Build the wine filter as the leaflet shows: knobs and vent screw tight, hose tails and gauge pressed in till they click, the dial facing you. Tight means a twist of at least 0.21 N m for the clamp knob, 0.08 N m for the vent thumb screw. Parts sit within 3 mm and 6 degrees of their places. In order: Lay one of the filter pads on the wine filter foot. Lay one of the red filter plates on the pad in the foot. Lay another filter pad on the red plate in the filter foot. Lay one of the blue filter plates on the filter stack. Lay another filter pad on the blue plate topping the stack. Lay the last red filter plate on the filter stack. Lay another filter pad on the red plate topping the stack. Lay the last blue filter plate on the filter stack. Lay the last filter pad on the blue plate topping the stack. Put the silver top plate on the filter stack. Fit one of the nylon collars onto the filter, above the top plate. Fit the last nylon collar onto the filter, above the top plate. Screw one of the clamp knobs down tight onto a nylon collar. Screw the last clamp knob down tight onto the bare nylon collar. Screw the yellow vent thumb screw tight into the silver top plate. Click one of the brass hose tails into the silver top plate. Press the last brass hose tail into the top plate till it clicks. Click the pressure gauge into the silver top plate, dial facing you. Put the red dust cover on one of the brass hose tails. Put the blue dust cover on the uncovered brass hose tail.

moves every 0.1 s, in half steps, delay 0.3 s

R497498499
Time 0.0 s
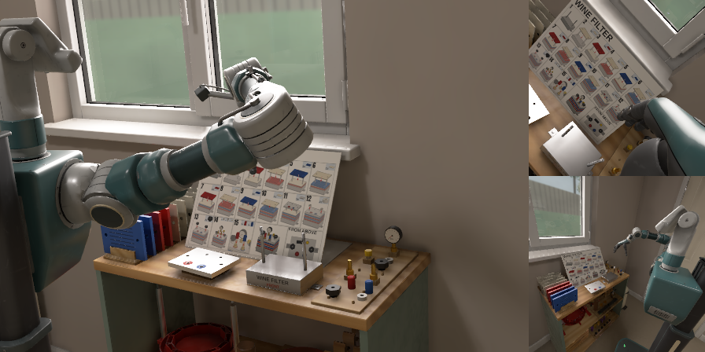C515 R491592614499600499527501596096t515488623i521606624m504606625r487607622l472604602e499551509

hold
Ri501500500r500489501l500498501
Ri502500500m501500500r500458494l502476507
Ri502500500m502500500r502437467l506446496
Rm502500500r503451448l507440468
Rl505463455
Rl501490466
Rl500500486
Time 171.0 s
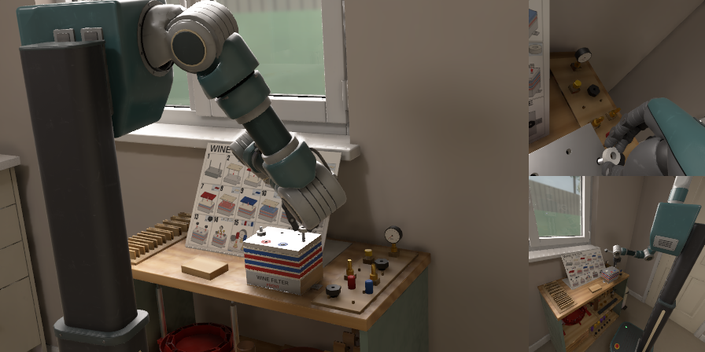C515 R513634624501600499600499498015t514530624i523559626m507561626r490542558l478541553e515591547

R497510499
R497510499
R496510498
R496510498
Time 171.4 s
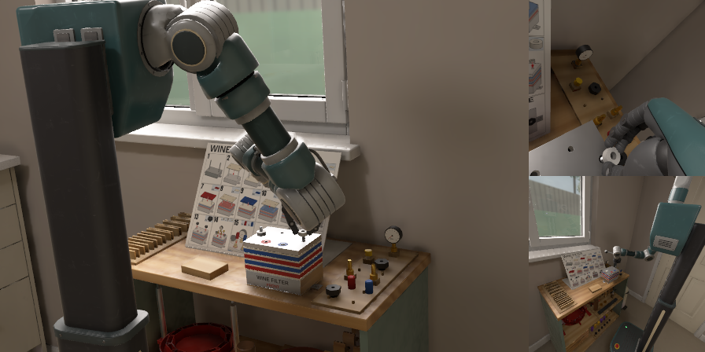C515 R512636624501600499600499498015t514530624i523559626m507561626r490542558l478541553e514592547

R497510499
R497508499502500499500
R497508499
hold
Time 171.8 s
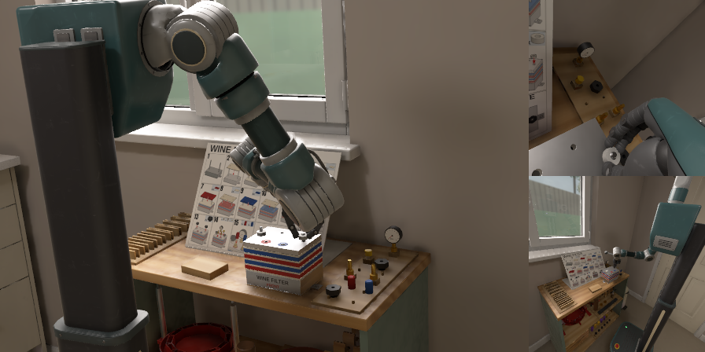C515 R512639624501600499600499498015t514530624i523559626m507561626r490542558l478541553e514592546

hold
hold
Rt500504499i500498499m500498499
R499496498t500501500i500499500m500499500
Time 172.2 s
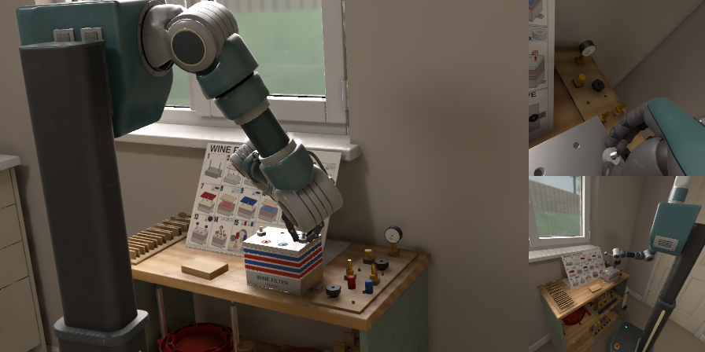C515 R512640624501600500600499498015t514530624i523559626m507561626r490542558l478541553e513592546

Rt500499500i500501500m500501500
R497496499t500499500i500502500m500502500
R497496499t500498500i500503500m500503500
R497492499t500497500i500503500m500503500
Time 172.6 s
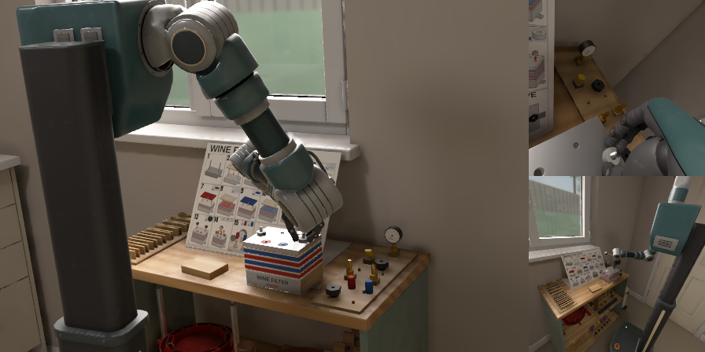C515 R512640624501600500600499498016t514529624i524559626m507561626r490542558l478541553e513592546

R497476499t501493500i500510500m500508500r500500502l500500502
R500460500500498500500t501491500i500512500m500510500r500498503l501498503
R517460508500480500500t501495500r500498504l500499502e537478497
R539474515500460500500r500498504l500500502e559464485
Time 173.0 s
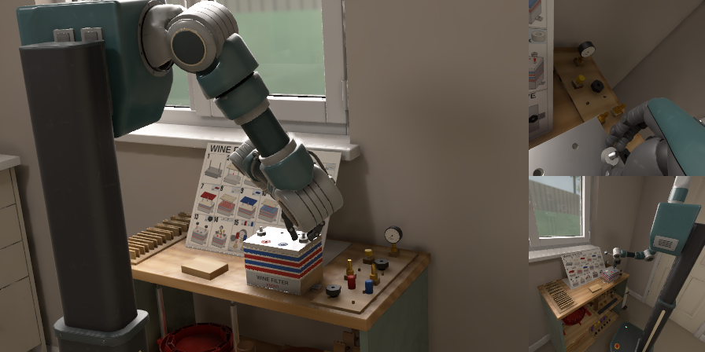C515 R512639624501600500600499498021t514527625i524562626m507564626r490542558l478541553e513592546

R569494522500444500500l500500502e575450468
R590514524500434500500r500500502e580438457
R604536523500430500500r500500502l500500502
R604556520500428500500
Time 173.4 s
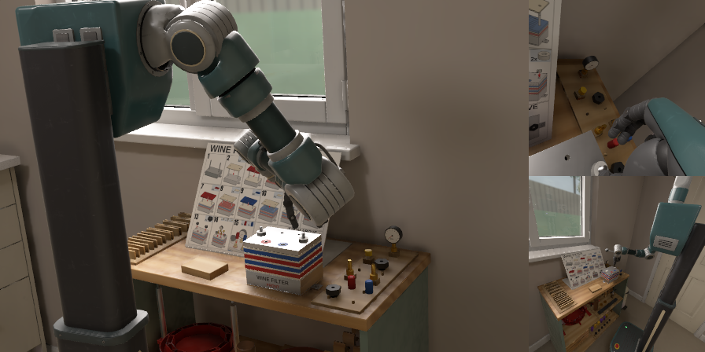C515 R516632626501600500599499512039t515520625i524574626m507574626r490540563l478540556e520588545

R603572518500432500500l501500501
R600578518500440500500
R589572518501450502500l501499501
R573560519503462501500
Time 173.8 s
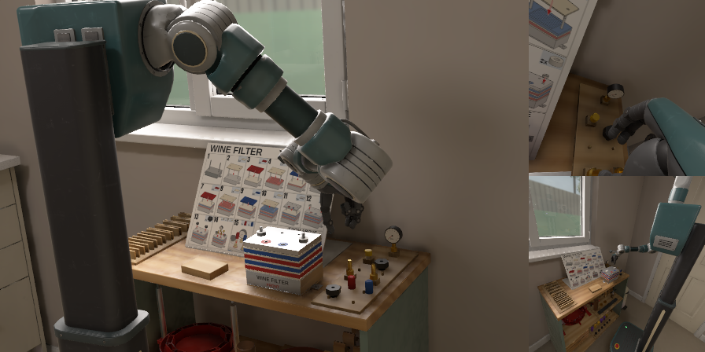C515 R537640631501600499581500558039t515520625i524574626m507574626r490540566l478540558e535575537

R547546513503480498500
R518534505502494499500
R500518500r500501500
R497506499
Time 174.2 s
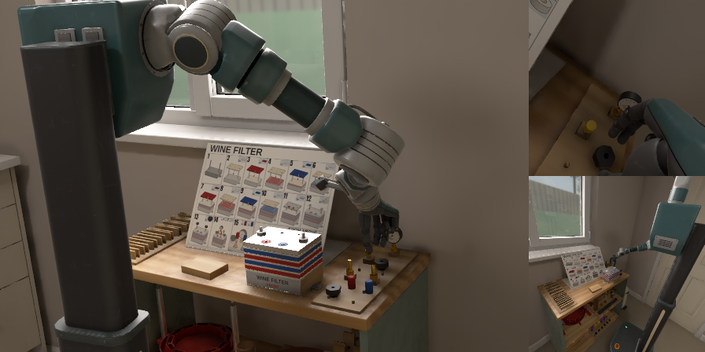C515 R556655635500600499554501584039t515520625i524574626m507574626r490540566l479539559e540570540

hold
hold
R497504495
R496512493503500501500
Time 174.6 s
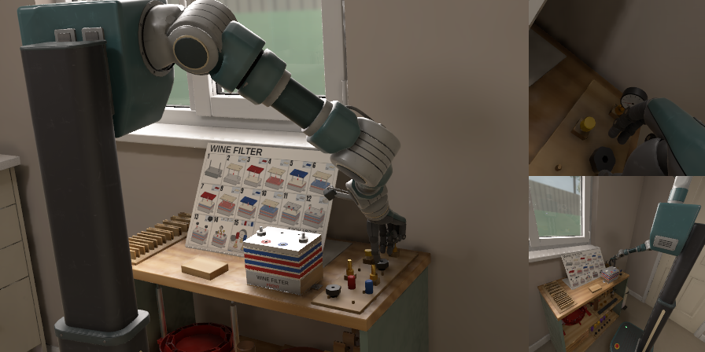C515 R559660636500600499552500585039t515520625i524574626m507574626r490540566l479539560e538572543

R494518494
R495522496
R495520496
R496514498
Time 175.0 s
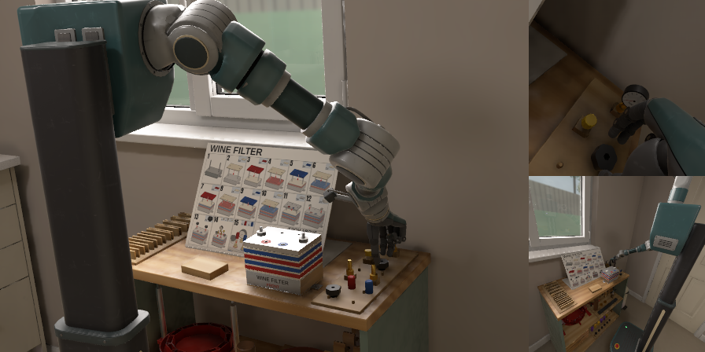C515 R559661636500600500552500585039t515520625i524574626m507574626r490540566l479539560e538572543

hold
hold
hold
R499498498500498500500t500506500i500493500m499494500
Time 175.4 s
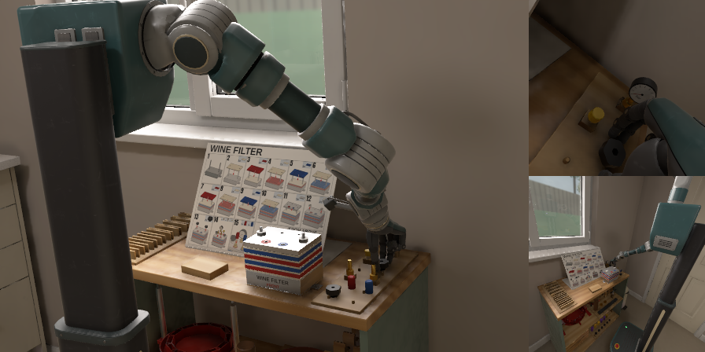C515 R559665635500600501552499585039t515520625i524574626m507574626r490540566l479539560e536574543

R498498501
Rt500505500i500493500m500493500
Rt500505499i500493499m500493499
R497498499t500500499i500498499m500494499
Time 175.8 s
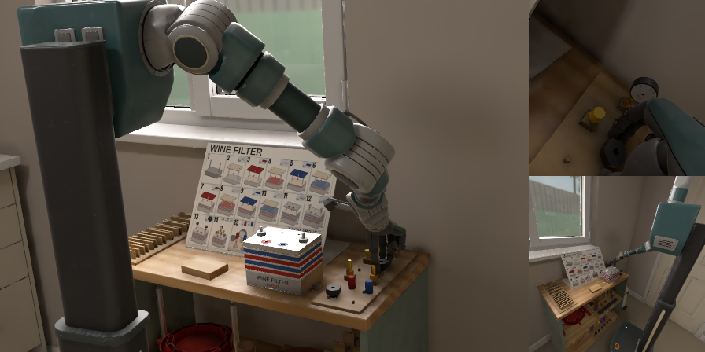C515 R559666635500600501551499586033t515523625i524570626m506571626r490540566l479539560e536574544

Rt500504499i499496499m500498499
Rt501512498i499495499m500497499r500500498l500500498
R497498499500502500500t502519496i499492498m500495497r500500497l500500497
Rt501514497i499493498m500495498r500500497l501500497
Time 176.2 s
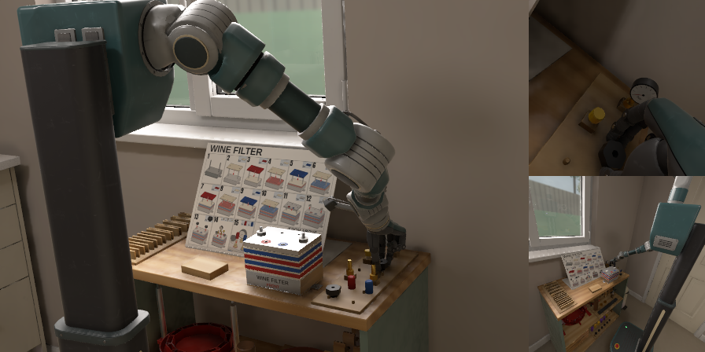C515 R559666635500600501551499586028t515523624i524566625m506565626r490540566l479539560e536574544

Rm500494498r500500497l501501497
Rt501513497i499492498r500500497
Rr500500497l500500498
R499496498t501514497r500500497l500500498
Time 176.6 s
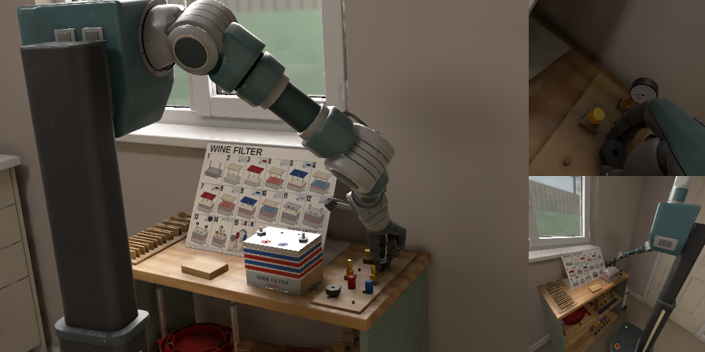C515 R559666636500600501552500585026t515525624i524566626m506565625r490540563l479539557e536574544

R499482498t501515496l500500498
R497468499m500493497r500501497l500501498e519480492
R496460498500496500500t502515496l500501498e522474490
R494458499500490500500t502515496i498491498e522472490
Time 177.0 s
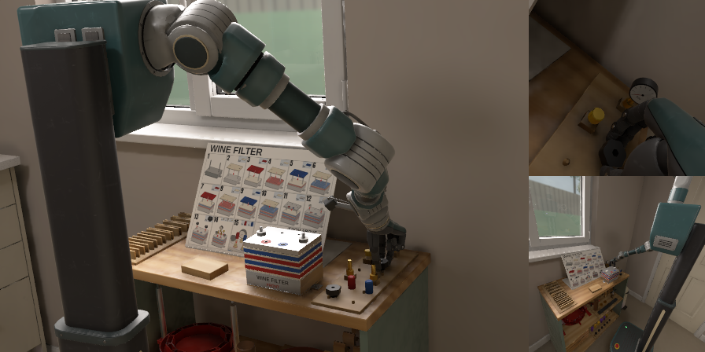C515 R559665636500600500552500585025t515525624i524566626m506565626r490540559l479540554e536574544

R479454502500472500500r499501499l500501499e529460490
R457450504500452500500
R437444506499438498500
R422440506499432498500t501518495i499490497m499492497r500502499
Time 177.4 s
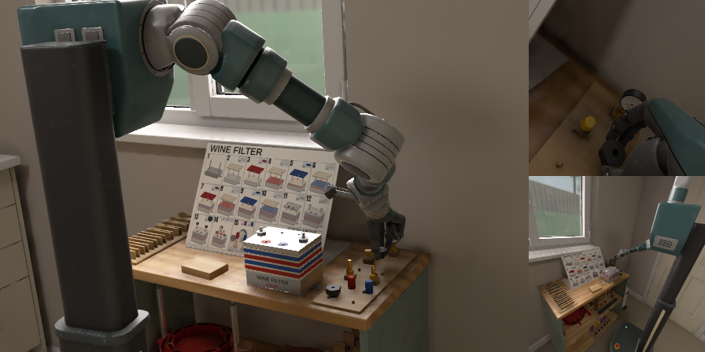C515 R558657636500600501547500588025t515525624i524566626m507565625r490541557l479541551e540570542

R413442507500428500500
R412446508500428500500
R410452509498428501500
R407456508498428501500
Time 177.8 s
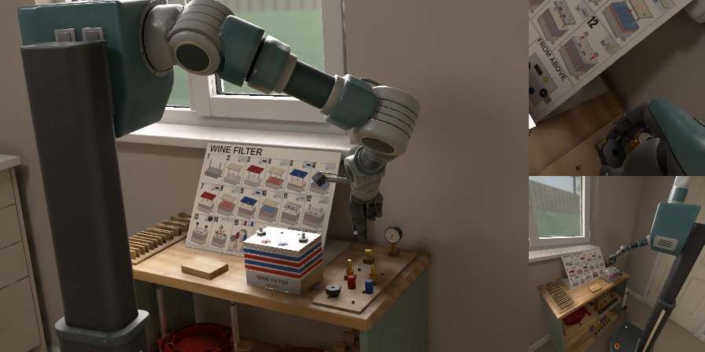C515 R545645637501600500504500600025t515526624i524566626m506565625r490543556l478542551e548558541

R404462510499428503500
R401468510501428502500
R395472507501428502500
R393476505500430500500
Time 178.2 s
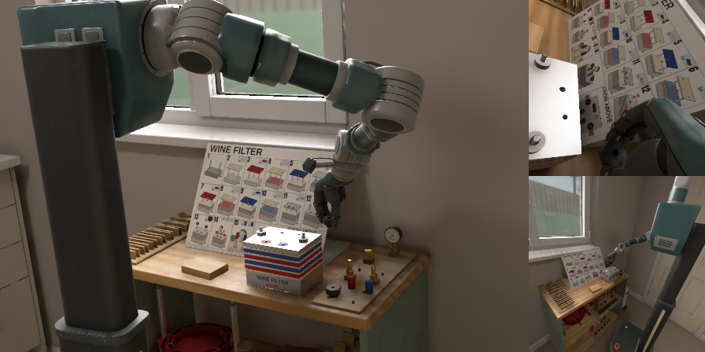C515 R527636638501600500454500589025t515526624i525565626m506565625r490543556l478542551e551550546

R391482502498430501500
R392488499498432501500
R407492497498438501500e475514564
R428498497500448500500
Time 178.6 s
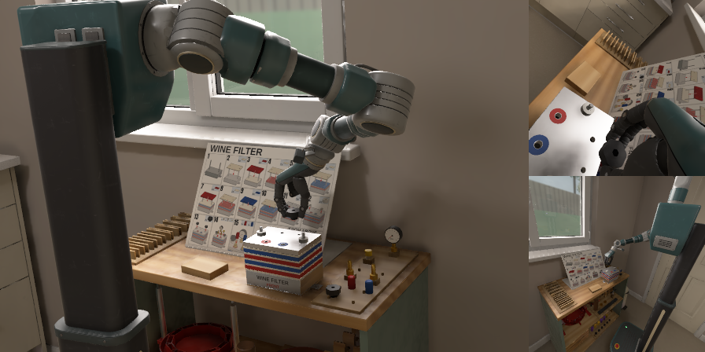C515 R505631640500600501416500554025t515526624i525565626m506565625r490543556l478542551e549553555

R457508497500468500500
R479516497500486500500
R493514497
hold
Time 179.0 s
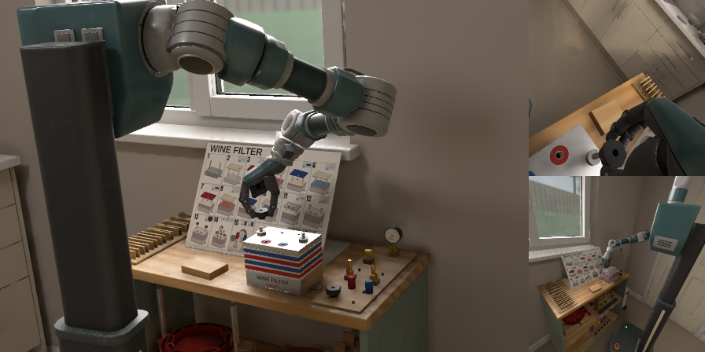C515 R488630639499600500401499514025t515526624i525565626m506565625r490543556l478542551e543557568

R497500499500500500500
R497498499
hold
R502500499
R503504498
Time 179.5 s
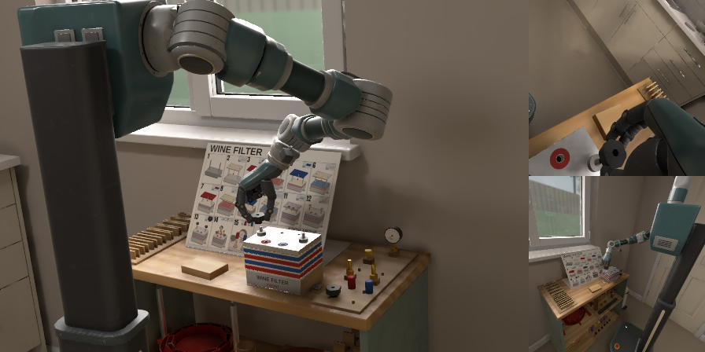C515 R486632639499600500401499511025t515526624i524565626m506565625r490543556l478542551e542558570

R502506496497502499500
R502506496
R501508497
R499508498
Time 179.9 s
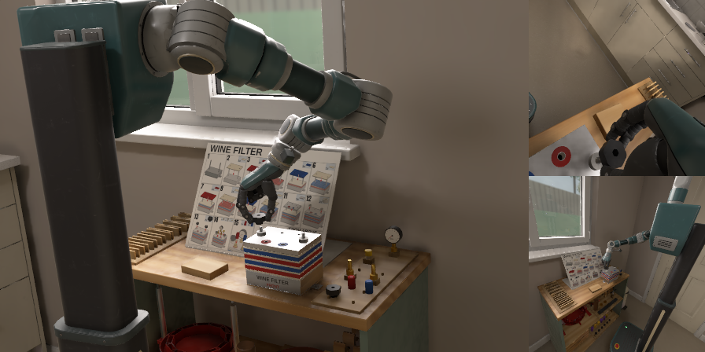C515 R487633639499600500401499511025t515526624i524565626m506565625r490543556l478542551e542558570

R497508499
R496508498t503518495i498490497m500493498
R496508498
R497508499
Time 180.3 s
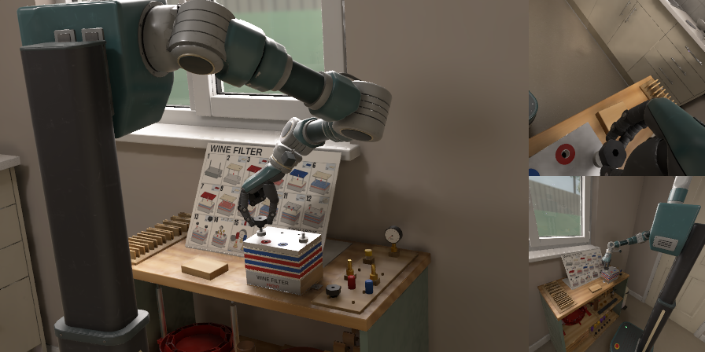C515 R488635639499600499401499511025t515526624i524565626m506565625r490543556l478542551e541559570

hold
hold
hold
hold
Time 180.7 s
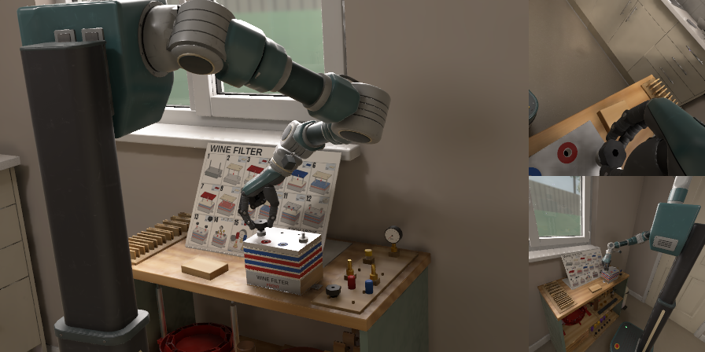C515 R488636639499600499401499511025t515525624i524565626m506565625r490543556l478542551e541560570

hold
R494496494503502501500t501509498i499495499m500497499
R490494492t500501500i500499500m500499500
R487494494t500499500i500501500m500501500
R483494492t501500500i500503500m500502500
R470496479502500499500t502501500i500504500m500503500
R456498469t502502499i500504500m500504500
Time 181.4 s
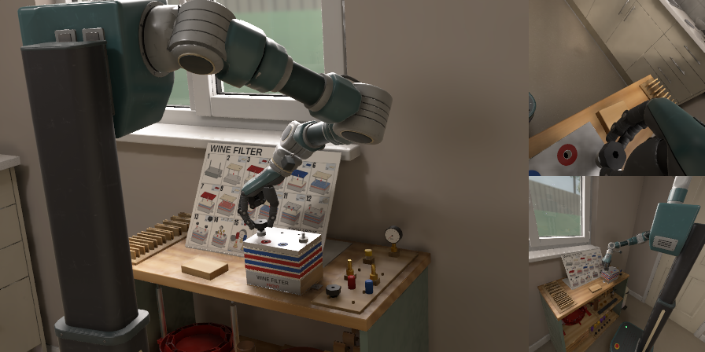C515 R487636638499600500401499512028t514522625i524565626m506565626r490543556l478542551e541560569

R446498483t502501499i500508500m500508500r500498504l500500502
R446498512t500503499r500499503l500499503
R469498540t499501499i500504500r500498507l501498506
R499498549r500500504e482498538
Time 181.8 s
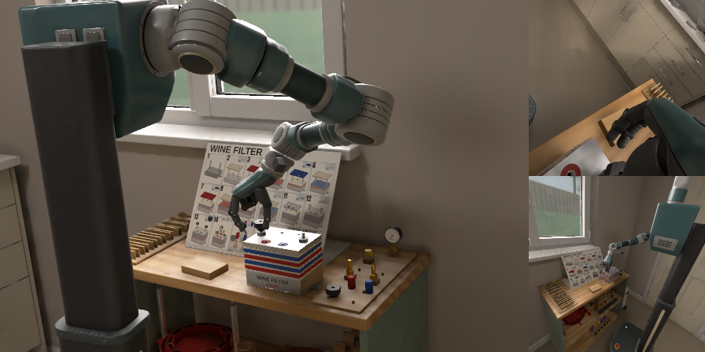C515 R481636634499600501401499512038t516516625i524570626m506569626r490543556l478542551e542560567

R530500538t496499500r500500504l500500503
R549500516t494495501r500500502l500500502
R549504484t495491501r500500502l500500502
R537504459t498486502
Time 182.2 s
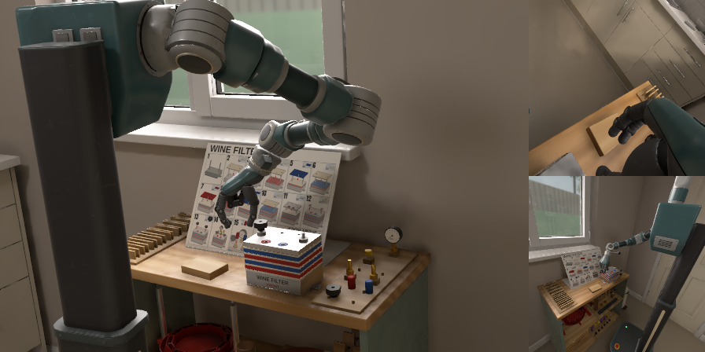C515 R476635641499600500401499512037t519523623i524575626m506575626r490541563l479540557e537562574

R507506445t504484502r500499501
R476504449t512488502r500499501
R453502476t513498501
R449500510t509505501
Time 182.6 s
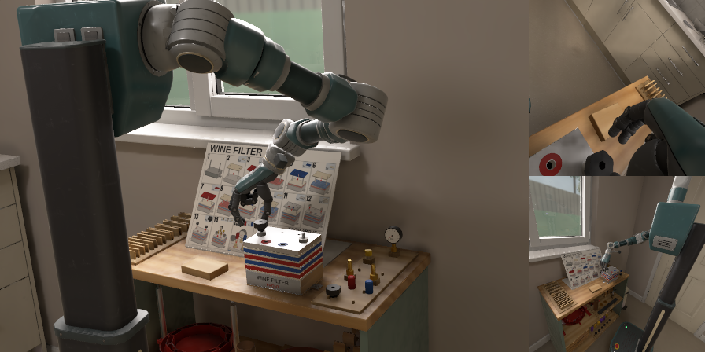C515 R484635640499600502401499512043t503517623i524575626m506575626r490541565l478540559e540560571

R468500535t505507500
R495498547t499510500
R525498538t495509500
R547500524t488503501
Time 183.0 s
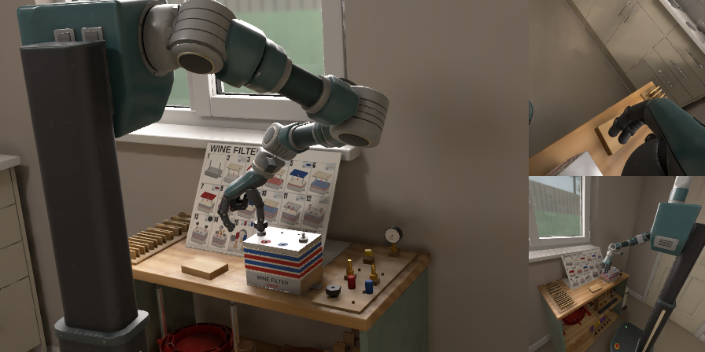C515 R477636636499600501401499512053t522507625i524575626m506575626r490540566l478540559e540561569

R552504492t486494501e518486483
R545504466t487484502
R520506454t489476503
R496506454t494467505
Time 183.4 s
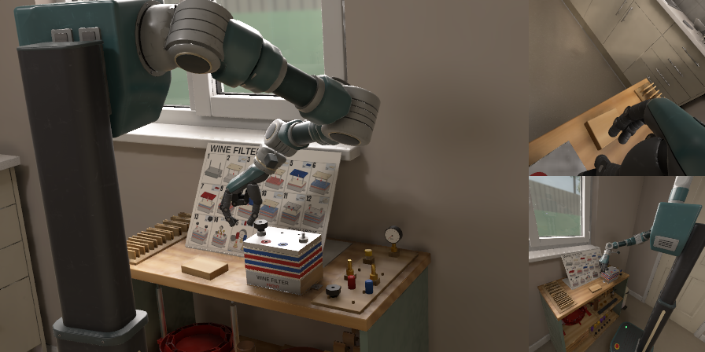C515 R479635642499600501401499513026t524534622i524575626m506575626r490540566l478540559e537562574

R479506475t498462505
R472508504t501462503
R485510532t504465501
R507512543t503472499
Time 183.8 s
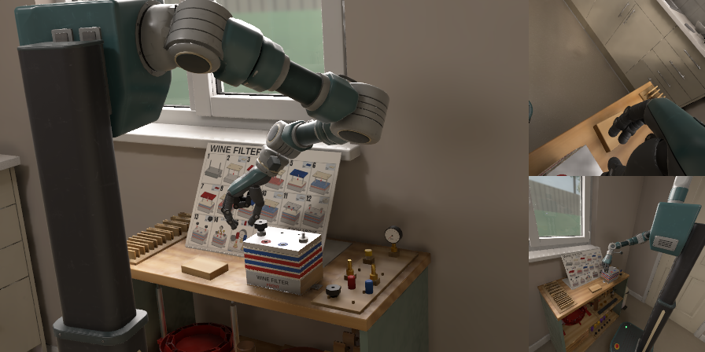C515 R479635635499600501401499512027t510533621i524575626m506575626r490540566l478540559e541560568

R536514536t499476499
R557512518t496478499
R563512487
R554512458t498472499
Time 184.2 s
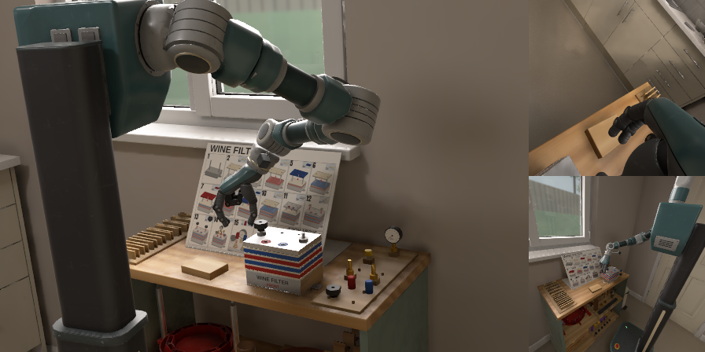C515 R475634641499600501401499512044t520516624i524575626m506575626r490540566l478540559e537562574

R508504447t503492499
R473496458t501516501e512494482
R452498486t502522501
R452498515t502519501
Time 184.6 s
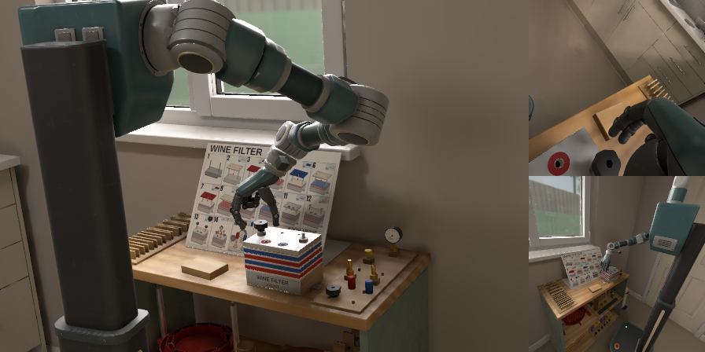C515 R485636638499600501401499513065t513495623i524575626m506575626r490540566l478540559e540561570

R471500536t500512500
R495498547t496510499
R526498540t492506499
R546500520t491500500
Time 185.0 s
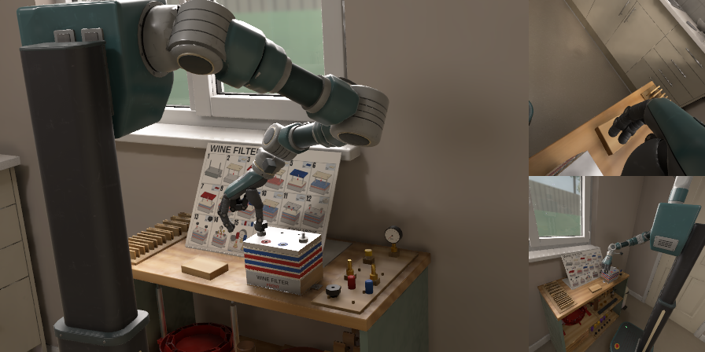C515 R476636636499600500401499512047t520513625i524575626m506575626r490540566l478540559e540561570

R549504487t493494501
R537504461t496489501
R509504448t502485502
R480504448t508483503
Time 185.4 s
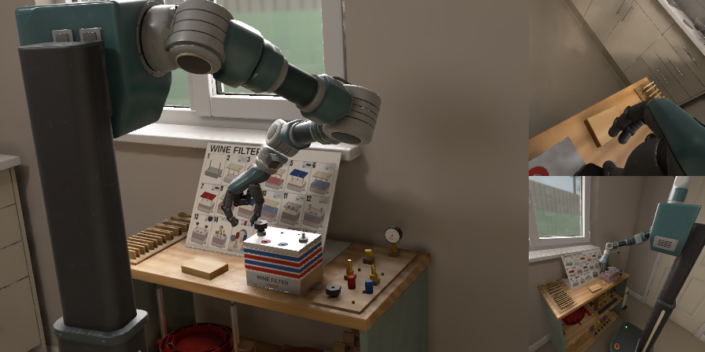C515 R481635643499600501401499512029t512531622i524575626m506575626r490540566l478540559e538562574

R459506467t515488503
R448506494t522502503e484508523
R459504525t524513502
R478500546t515521500
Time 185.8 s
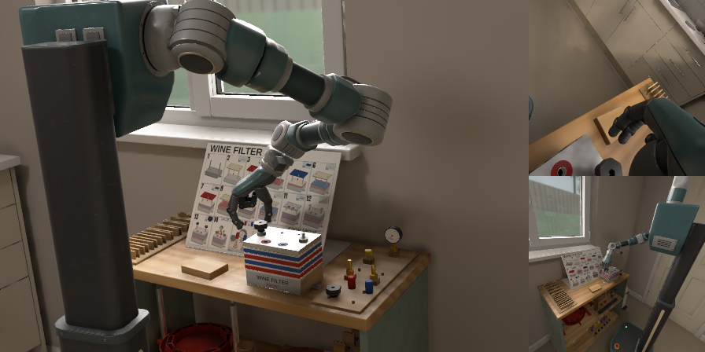C515 R482635636500600502401500512054t496506622i524575626m506575626r490540566l478540559e541560568

R514500543t503523500
R541500526t496517499
R548500497t490510500
R542500477t487498502
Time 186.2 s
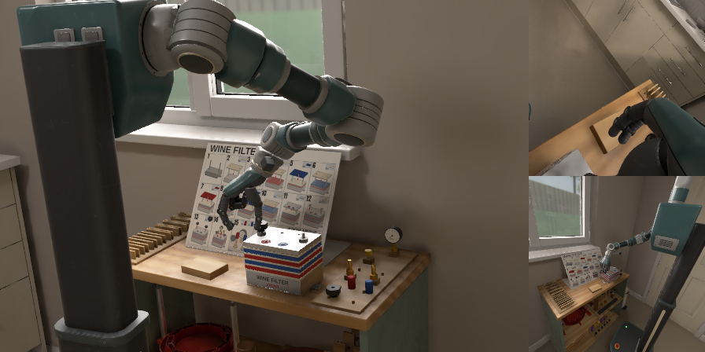C515 R477636640500600500401500513048t535512623i524575626m506575626r490540566l478540559e538562573

R540502476502498499500t486488504
R536504489t485482505
R522504500t483481504
Rt482489501
